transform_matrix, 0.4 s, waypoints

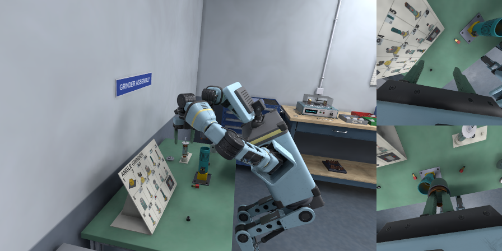R 446 43 305, 1 0 -100, 0 -100 0, 14. L 521 312 314, -1 0 -100, -87 -49 0, 72. Base. Camera 309 1432 755, 17 -94 -30, -98 -19 7
right matrix: 1.000 -0.002 0.006 0.446 -0.002 -1.000 -0.001 0.043 0.006 0.001 -1.000 0.305; gripper: 0.014
left matrix: 0.486 -0.874 -0.007 0.521 -0.874 -0.486 0.005 0.312 -0.008 0.004 -1.000 0.314; gripper: 0.072
base: 0.000 0.000 0.000

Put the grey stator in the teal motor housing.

right matrix: 1.000 -0.002 0.006 0.446 -0.002 -1.000 0.000 0.042 0.006 0.000 -1.000 0.306; gripper: 0.017
left matrix: 0.486 -0.874 -0.007 0.521 -0.874 -0.486 0.006 0.311 -0.009 0.003 -1.000 0.314
base: -0.002 0.006 0.000
